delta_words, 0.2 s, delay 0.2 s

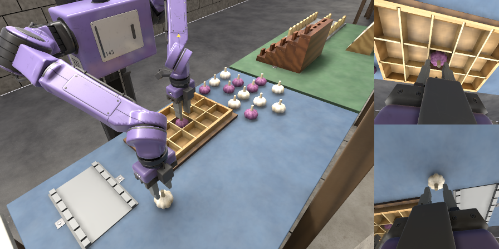R -96 509 327, 0 100 0, -69 0 -72, 32. L -42 504 645, 0 100 0, -69 0 -72, 32. Base. Camera 582, -3 66 75, 100 5 0

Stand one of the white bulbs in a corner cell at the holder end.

R right 1 down 17 away 1 tipaway 0 L right 88 up 18 away 49 tipaway 0 B500500500
